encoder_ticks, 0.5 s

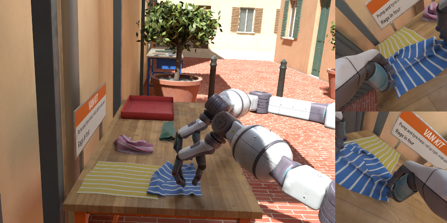R joints 125 44 -83 100 59 -76 59, 862 -150 901, 0 0 -100, 100 0 0, 9, tips 21 43 153, 30 73 155, 6 73 154. L joints 119 37 -74 98 54 -81 56, 867 91 903, 1 0 -100, -100 5 -1, 21, tips 21 -37 153, 30 -79 155, 5 -78 155. Torso joints 269. Base. Camera 963 1219 1459, -1 -97 -26, -100 -1 4
3474,2544,1109,3186,2716,1180,2715,9,21,43,153,30,73,155,6,73,154,3405,2468,1207,3163,2667,1123,2685,21,21,-37,153,30,-79,155,5,-78,155,269,0,0,2048

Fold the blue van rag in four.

3465,2546,1108,3186,2710,1190,2710,27,21,33,153,30,82,155,6,82,154,3397,2468,1205,3164,2657,1124,2694,36,21,-29,153,30,-87,155,5,-87,155,269,0,0,2048
